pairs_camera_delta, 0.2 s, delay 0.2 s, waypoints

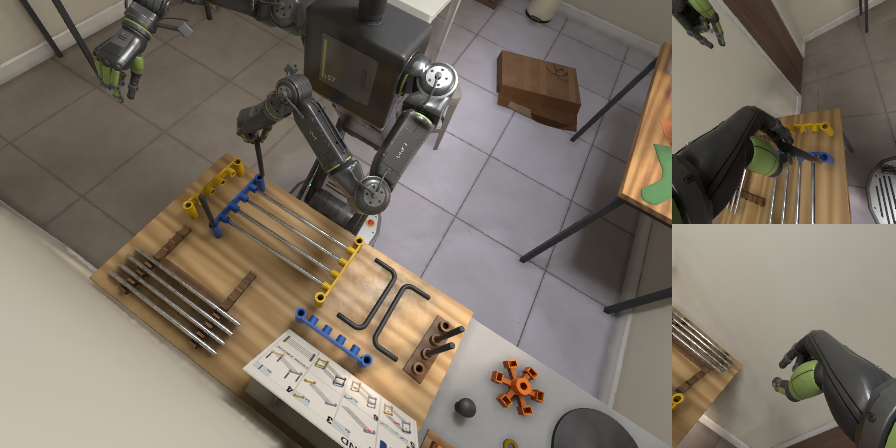R -490 -298 807, -33 71 62, -30 54 -79, 7, tips 15 31 125, 16 63 125, 6 43 74, -10 40 66, -22 39 59. L -218 -236 954, -11 45 89, 99 11 7, 7, tips 15 -35 123, 24 -57 125, 6 -57 124, -10 -43 56, -22 -42 50. Base. Camera 1037, 11 -45 -89

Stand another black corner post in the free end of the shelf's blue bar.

R: position x=+0 y=+0 z=+0 rotation rx=+0.6 ry=+0.1 rz=+0.0 grip=-1 thumb thumb_x=+1 thumb_y=+0 thumb_z=-1 index index_x=+0 index_y=+0 index_z=+0 middle middle_x=+0 middle_y=+0 middle_z=-1 ring ring_x=+0 ring_y=+0 ring_z=+0 little little_x=+0 little_y=+0 little_z=+0 | L: position x=-16 y=-6 z=+14 rotation rx=-0.2 ry=-0.3 rz=+0.0 grip=-7 thumb thumb_x=+1 thumb_y=-14 thumb_z=-5 index index_x=-2 index_y=+7 index_z=-3 middle middle_x=+0 middle_y=+6 middle_z=-3 ring ring_x=+0 ring_y=+1 ring_z=+0 little little_x=+1 little_y=+1 little_z=+1 | base forward=-1 left=+0 turn_left=+0.0
